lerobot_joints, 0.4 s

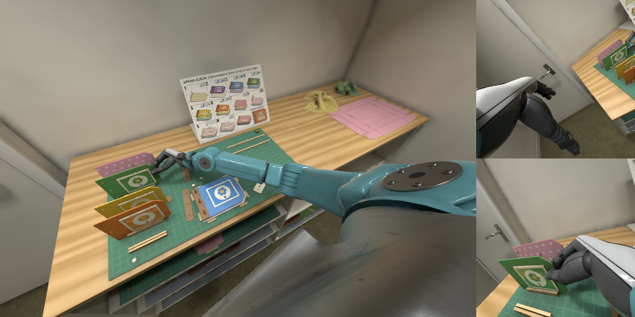R joints 41 23 -47 76 62 -19 50, 612 -36 98, 15 89 -42, 99 -15 3, 0, tips 15 39 125, 21 54 126, 4 55 125. L joints 0 88 51 121 93 -98 30, 361 417 413, 0 0 -100, -100 0 0, 96, tips 15 12 123, 21 -106 124, 4 -106 125. Torso joints 337. Base. Head -37 47. Camera 122 -48 573, 54 -41 -73, -60 -80 0
{"right_j1.pos": 41.1, "right_j2.pos": 23.1, "right_j3.pos": -46.9, "right_j4.pos": 75.9, "right_j5.pos": 61.9, "right_j6.pos": -18.6, "right_j7.pos": 49.7, "right_grip.pos": 0, "right_thumb_x.pos": 15.3, "right_thumb_y.pos": 39.4, "right_thumb_z.pos": 124.9, "right_index_x.pos": 20.9, "right_index_y.pos": 54.0, "right_index_z.pos": 126.4, "right_middle_x.pos": 4.2, "right_middle_y.pos": 54.9, "right_middle_z.pos": 125.2, "left_j1.pos": 0.0, "left_j2.pos": 87.7, "left_j3.pos": 50.8, "left_j4.pos": 121.0, "left_j5.pos": 92.6, "left_j6.pos": -97.6, "left_j7.pos": 29.5, "left_grip.pos": 100, "left_thumb_x.pos": 15.1, "left_thumb_y.pos": 12.0, "left_thumb_z.pos": 123.1, "left_index_x.pos": 21.2, "left_index_y.pos": -105.7, "left_index_z.pos": 124.2, "left_middle_x.pos": 4.1, "left_middle_y.pos": -106.2, "left_middle_z.pos": 125.3, "t1.pos": 337.1, "forward.pos": 0.0, "left.pos": 0.0, "turn_left.pos": 0.0, "pan.pos": -36.9, "tilt.pos": 47.1}

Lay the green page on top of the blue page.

{"right_j1.pos": 41.4, "right_j2.pos": 26.8, "right_j3.pos": -45.4, "right_j4.pos": 82.0, "right_j5.pos": 58.8, "right_j6.pos": -22.5, "right_j7.pos": 55.9, "right_grip.pos": 0, "right_thumb_x.pos": 18.3, "right_thumb_y.pos": 67.3, "right_thumb_z.pos": 111.6, "right_index_x.pos": 19.5, "right_index_y.pos": 34.2, "right_index_z.pos": 117.3, "right_middle_x.pos": 4.6, "right_middle_y.pos": 46.7, "right_middle_z.pos": 120.9, "left_j1.pos": 0.2, "left_j2.pos": 87.6, "left_j3.pos": 51.0, "left_j4.pos": 121.2, "left_j5.pos": 92.8, "left_j6.pos": -97.9, "left_j7.pos": 29.7, "left_grip.pos": 100, "left_thumb_x.pos": 15.1, "left_thumb_y.pos": 12.0, "left_thumb_z.pos": 123.1, "left_index_x.pos": 21.2, "left_index_y.pos": -105.7, "left_index_z.pos": 124.2, "left_middle_x.pos": 4.1, "left_middle_y.pos": -106.2, "left_middle_z.pos": 125.3, "t1.pos": 336.7, "forward.pos": 0.0, "left.pos": -0.2, "turn_left.pos": 0.0, "pan.pos": -36.9, "tilt.pos": 47.1}
